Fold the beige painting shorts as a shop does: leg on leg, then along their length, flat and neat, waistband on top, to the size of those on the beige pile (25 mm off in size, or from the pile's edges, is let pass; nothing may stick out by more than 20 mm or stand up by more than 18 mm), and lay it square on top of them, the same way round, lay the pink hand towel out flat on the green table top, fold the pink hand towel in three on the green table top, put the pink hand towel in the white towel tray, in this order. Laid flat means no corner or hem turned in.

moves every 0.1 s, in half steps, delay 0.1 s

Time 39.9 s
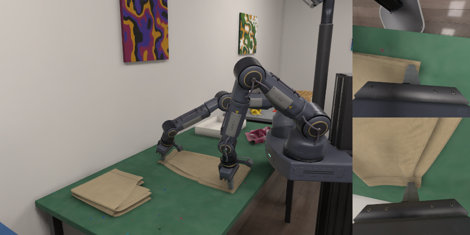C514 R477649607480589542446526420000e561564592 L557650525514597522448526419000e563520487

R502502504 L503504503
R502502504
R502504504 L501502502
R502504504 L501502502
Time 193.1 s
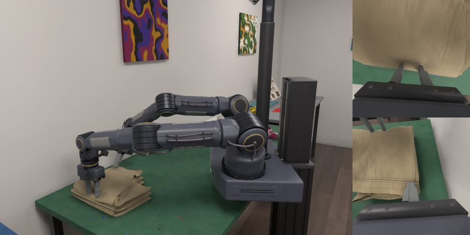C514 R419642568466579449416500555000e487559548 L412643502500600500585500447040e475568459

R503510501 L507470495499502503500
L511466495501502502492
L533468486
L557476476500500500490
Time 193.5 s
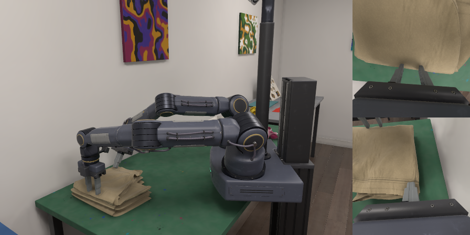C514 R419643568466579449416500555000e487559548 L413638501500600500584500446040e476564456

L570480470
L572484469499500498486
L568490471
L569498473500500500492
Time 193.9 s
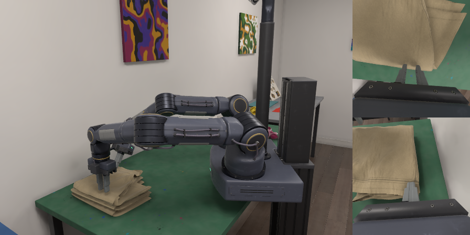C514 R419642568466579449416500555000e487559548 L427634495499600500584500446022e481556441

L569502473
L562502473
L539500483
L515500496
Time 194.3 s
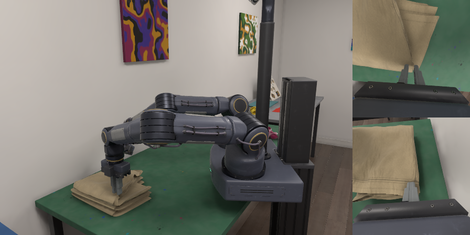C514 R419642568466579449416500555000e487559548 L441634489499600500584501446014e487551430

hold
hold
hold
hold
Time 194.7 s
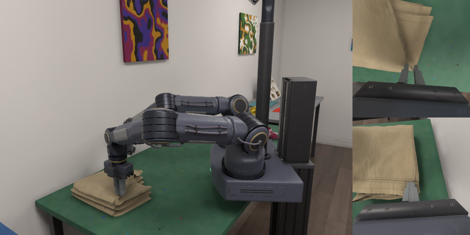C514 R419643568466579449416500555000e487559548 L443634488499600500584500446014e488550429

R502492499 L488496503500500500508
R502476499 L476494506499500498516
R503464501 L472494506
R507460495500502500500 L474494505500500500520
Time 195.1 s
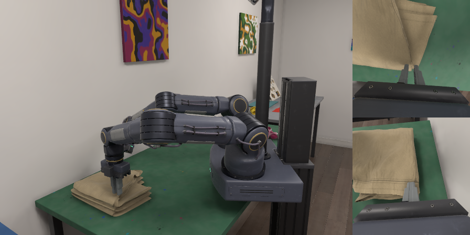C514 R419640568467579449417500555000e488558548 L440634489500600500584500446014e486551431

R521468473500506500500 L478496505
R535480450500510500500 L480498504500500500504
R540486437500512500500 L482500503
R541488434500512500500e539478429 L482500503501500502504
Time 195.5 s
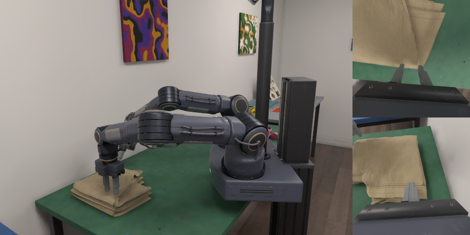C514 R424634560464579451420500560000e491551541 L434633490501600500584499446038e484552434

R541490439500512500500e543482432 L482500503
R542490441500512500500e545480437 L482500503
R539494440500512500500e545484442 L486502504
R538502442500512500500 L492502501
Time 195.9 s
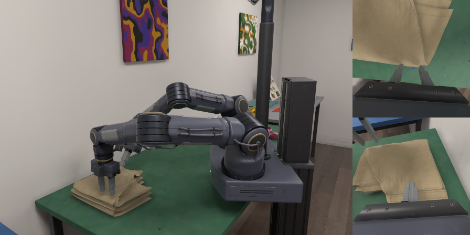C514 R433632547459579455426500567000e501545525 L429634490500600500584500446042e483554436

R538506442499510498500 L496502502
R536506443499510498500 L498502501500500500503
R536504443500510500500 L496502502
R534506448500510500500 L496502502
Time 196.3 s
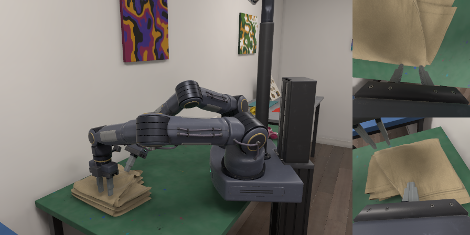C514 R441633534456579458431500573000e512542514 L428634490500600500584500446042e482555437

R522512469e526510474 L500506500
R508518492 L501512502
R503520501 L501514502
R501520502 L501512502
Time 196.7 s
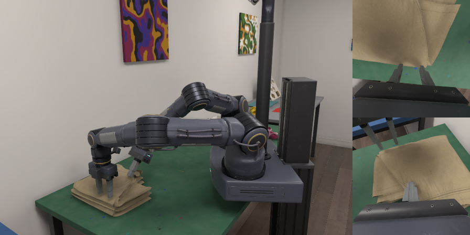C514 R444636528455580460434500575000e518543508 L427637490500600500584500446045e482556438

R503520503 L503514501
R503518503 L503514501
R505512507 L503512501
R507506510 L503508501500500500497
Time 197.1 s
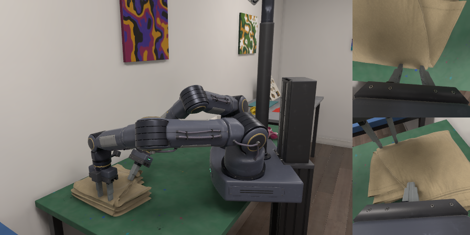C514 R445640528455580460434500575000e516546508 L427640490500600500584500446045e481558438

R509502511 L503506501
R508500509 L503506501
R505500507 L503504501500500500496
L501500502500500500509
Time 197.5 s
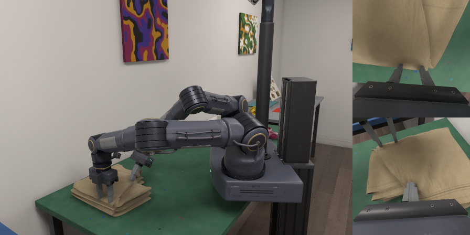C514 R446641530455579460434500575000e516547509 L428642490501600500584500446043e481559438

hold
hold
hold
hold
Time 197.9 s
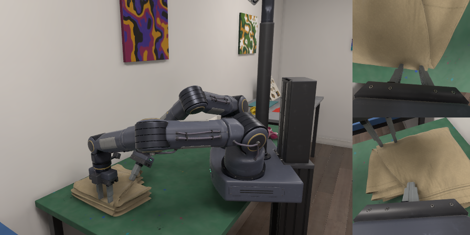C514 R446641530455579460434500575000e515547509 L427642490501600500584500446044e481559438

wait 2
R503500501 L503502501
R503506501 L503508501
R503512501 L503512501
R502514504 L503512501
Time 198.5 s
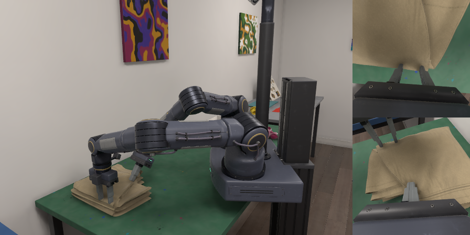C514 R446642530455579460434500575000e515547509 L428643490501600500584500446044e481560438

R503514503 L503512501
R503514503 L503514501
hold
L502514499
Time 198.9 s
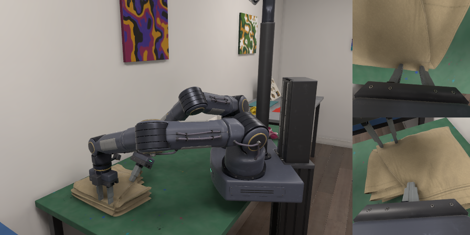C514 R446642530454579459434500575000e515548509 L427643491500600500584500446044e481560439

L504514498
hold
L504514500
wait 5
R503494503504500498510 L504498498498500501497
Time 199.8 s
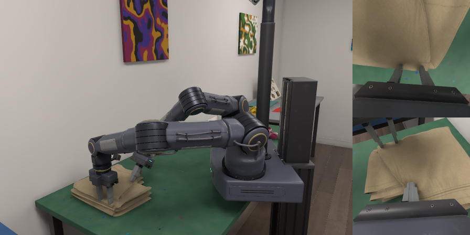C514 R446642530454579459434501575000e515548509 L427643491500600501584500446044e481561439

R503476503504500498520 L504482498
R501458502 L504468500
R502450506500500500537 L502460504
R503450523499496503500 L488470514
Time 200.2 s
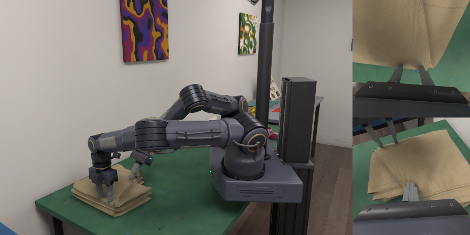C514 R446638530454580460434500575000e516544509 L427640490500600500584500446042e481558438

R500456541497492503540 L475488524
R497456554495490504500e471482534 L467496529
R498456555495488504528 L464496528
R501456552495488504500 L468494527
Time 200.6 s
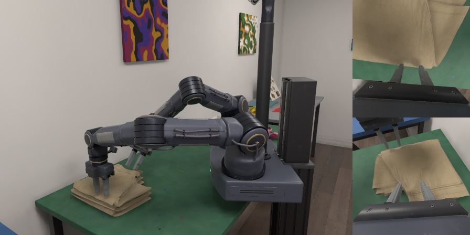C514 R445629536455578457431500573049e514538514 L424636493500600500584500446041e479558444

R499454553495490504517 L468496527
R499456553492488508500 L464500528
R498456557491486508516 L461504530
R499456559491486508500e466488563 L461506530
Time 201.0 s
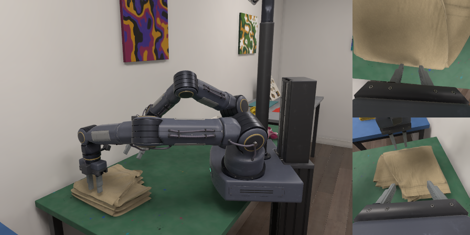C514 R445618549456574449424500565085e508533524 L414636500501600500584499446041e476561454

R499456555489488509505e469492559 L464506527
R499470538492492506500 L479510518
R496486517494494502503 L494516507
R496494506 L502520499
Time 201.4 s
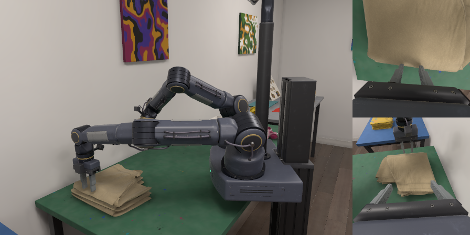C514 R444610560457568440419500559104e502530536 L407638505501600500584499446041e474566467

R498496505499498503503 L502520499
R499496507497496503500 L502518499501498502497
R499496507 L504518498
R500498504 L504512498498500501490
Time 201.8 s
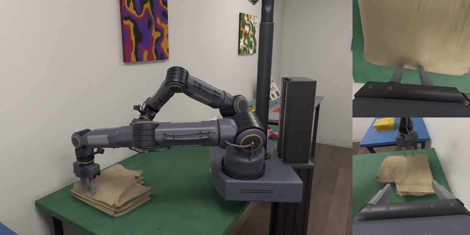C514 R443609562457566438417500556110e500530539 L407642505500600500584500446041e474569467

L504506498498500501490
L504504500500500500506
hold
hold
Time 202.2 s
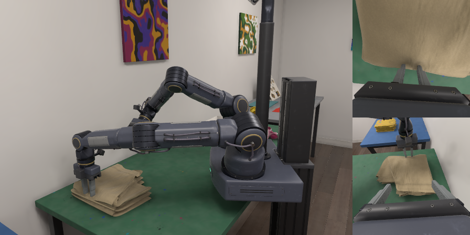C514 R443609562458565437417500556110e500531540 L407643505500600500585500447031e474569467

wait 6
R502500499
hold
hold
R502498499
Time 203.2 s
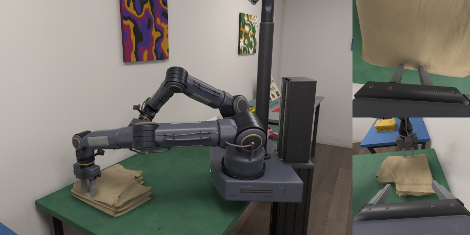C514 R442609562458565437417500556110e500531540 L407643505500600500585500447039e474569467

hold
L503508501
L503512501
L504512500
L504514500
hold
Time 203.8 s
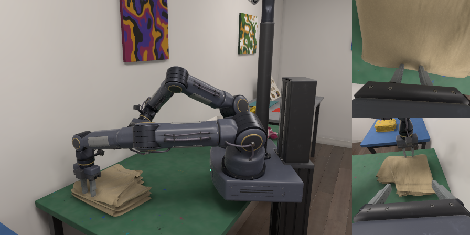C514 R443609562458565437417500556110e500531539 L407644505500600500585500447039e474570467

L504514500
L504516500
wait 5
L504514500
hold
hold
L504500500500502500504
L504484500500502500511
L504464500
L504446500498504501518
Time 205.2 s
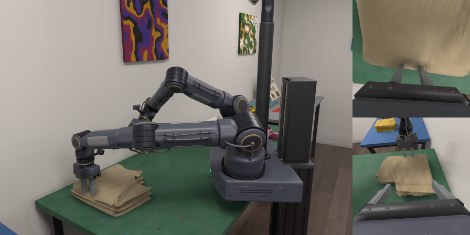C514 R442609562458565437417500556110e500531539 L407642505500600500584500446041e474569467

L511442495498516501500
L521448493500526500507
L533454486500532500500
L544460481500532500508
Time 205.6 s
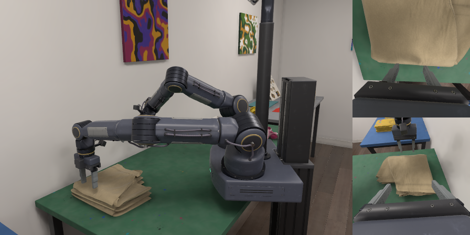C514 R442609562458565437417500556110e500530539 L409631504500600499578500437066e475562463

L553462477499532498500
L560466477499534498508
L560472478500532500500
L560474478502532499508
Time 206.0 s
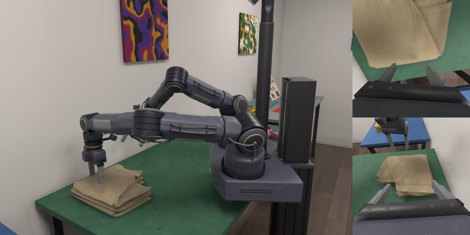C514 R442609562458565437417500556110e500531539 L419623500500600499560500420082e478553449

L555474481501532497500
L546476487499532498503
L538478492499532498500
L535478496499532498503
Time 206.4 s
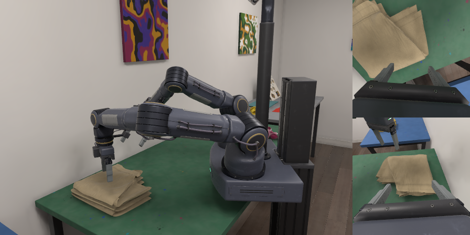C514 R442609562458565437417500556110e500531539 L431618496500600500539500408093e483547439

L534480498500532496500
L535480500500532496503
L536480502499532498500
L535480505499532498500
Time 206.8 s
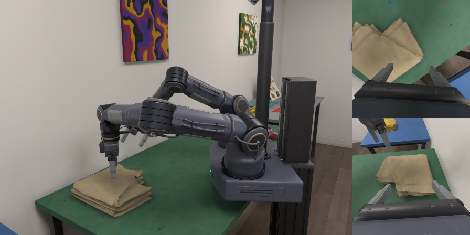C514 R442609562458565437417500556110e500531539 L438614495502600500515499401099e486544435

L534482507498532496500
L533484510500532496505
L532484513501532497500
L532484513499532498503
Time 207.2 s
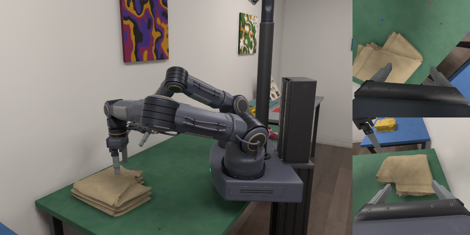C514 R442609562458565437417500556110e500531539 L445610497503600499490499400104e488542434

L532486514499532498500
L529488518500532496500
L526492519500530496500
L520494517499524498503
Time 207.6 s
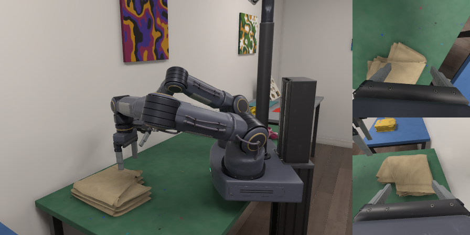C514 R442609562458565437417500556110e500531539 L451607500505600498466499406107e488540434

L516496513499518498500
L511496511500514500500
hold
L503498503500502500500
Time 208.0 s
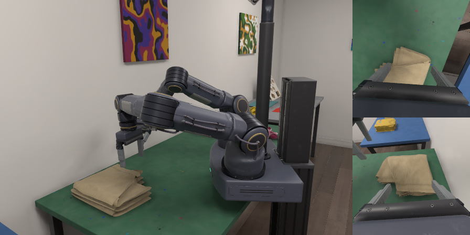C514 R442609562458565437417500556110e500531539 L454607503506600497453500412110e487540435

hold
hold
R505506496502500499492 L503498501500500500497
R506514489504500498473
R507522480505502496500
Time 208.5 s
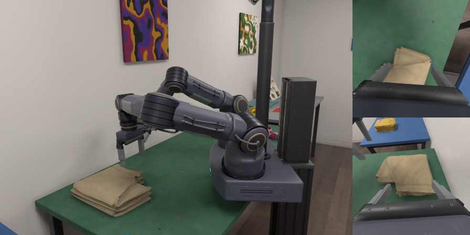C514 R442609562458566438417500556110e500531539 L455606503506600497452500412110e487540436

R508530473507502495460 L502498499500500500484
R509538470508504494460
R508544468509504492460 L501500502500500500489
R507546466509504492460e510530459 Le496510500
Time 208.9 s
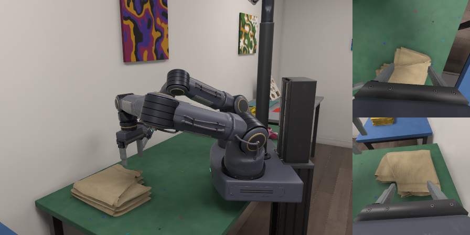C514 R444616556459570442418500557078e502533533 L455606503506600497452500412091e487540436

R506548467510504493460 L503498501500500500490
R505548472510504493467 L502498499
R503548472510504493473 L503498501500500500492
R502546475508504494500
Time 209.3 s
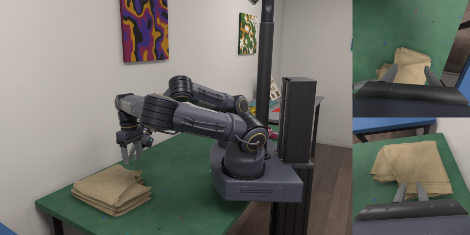C514 R445627549462577449420500560021e504539525 L454606503506600497452500412072e487541435

R502540480507504495493 L503500501500500500497
R502530484505502496500
R501520491503502497500
R501510497
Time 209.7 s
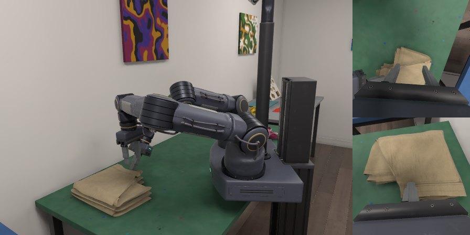C514 R445636544464581454421500562000e506544520 L454607503506600497452500412061e487541435

R503502501502500499500
hold
hold
hold
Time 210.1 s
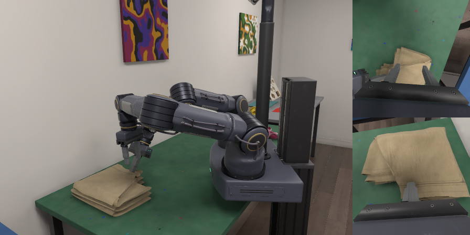C514 R445637544465582455422500562000e506545520 L455607503506600497452500412061e487541435

R503502501e497512499
R503508501
R502510499
R501510502
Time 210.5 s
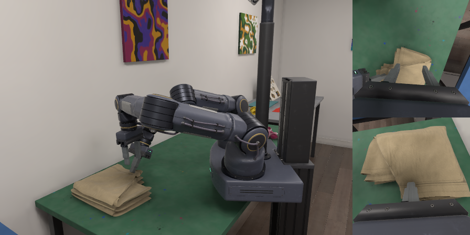C514 R445638544465582455422500562000e506546519 L454607503506600497452500412061e487542435

R501510502
R501510502
R503508501
R503508501
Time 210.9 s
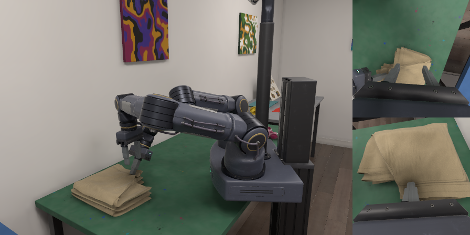C514 R445641544465582455422500562000e505548519 L454607503506600497452500412061e487541435

R503510501
R503510501
hold
R503498501
